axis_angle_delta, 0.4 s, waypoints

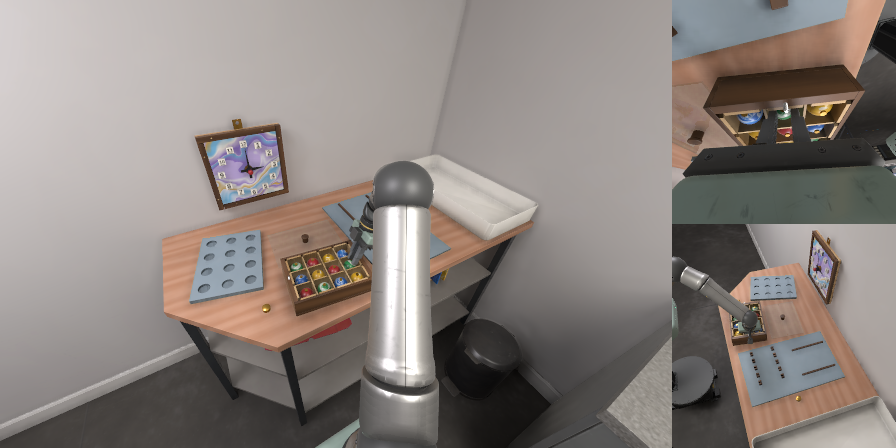R 525 -234 68, -1 41 -91, -99 9 6, 19. Camera 8 109 704, 69 -37 -62, -47 -88 0

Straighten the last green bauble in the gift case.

position: 0.0 0.0 -0.2; rotation: -0.79 -0.41 -0.44 0.1; gripper: 0.8
